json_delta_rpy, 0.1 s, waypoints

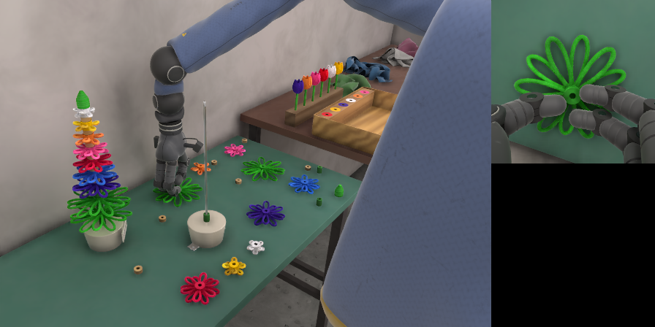R 788 49 16, -1 -1 -100, -56 83 0, 8, tips 0 -19 159, 15 16 160, -15 6 158. Camera -119 553 674, 67 -56 -49, -63 -78 3

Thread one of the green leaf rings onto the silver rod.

{"arm": {"position": {"x": 0.1, "y": 0.2, "z": 7.6}, "rotation": {"roll": 0.1, "pitch": 0.0, "yaw": 0.2}, "grip": 0.00, "thumb": {"thumb_x": 0.0, "thumb_y": 5.5, "thumb_z": -2.3}, "index": {"index_x": 0.0, "index_y": -7.3, "index_z": -2.4}, "middle": {"middle_x": 0.0, "middle_y": 0.0, "middle_z": -0.2}}}
